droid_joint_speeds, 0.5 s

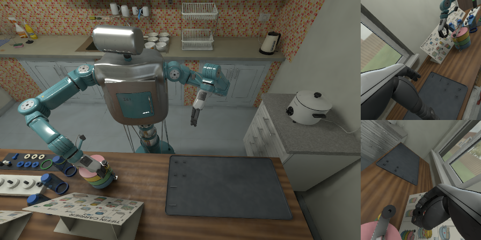R joints 81 49 -85 98 89 -51 -13, 503 -156 227, 0 -1 -100, 50 86 -1, 19, tips 15 28 124, 21 62 126, 4 63 125. L joints 15 66 32 136 93 -101 13, 320 343 400, 0 0 -100, -88 48 0, 96, tips 15 12 123, 21 -106 124, 4 -106 125. Torso joints 391. Base. Camera 875 214 991, -67 5 -74, 8 100 0

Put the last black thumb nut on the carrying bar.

[0.01, -0.02, -0.01, 0.00, -0.02, -0.01, 0.03, 0.96, 0.000, 0.000, 0.000, 0.000, 0.000, 0.000, 0.000, 0.000, 0.000, -0.03, -0.04, 0.04, -0.02, -0.01, -0.03, -0.04, 0.00, 0.000, 0.000, 0.000, 0.000, 0.000, 0.000, 0.000, 0.000, 0.000, 0.000, -0.025, -0.185, -0.468]
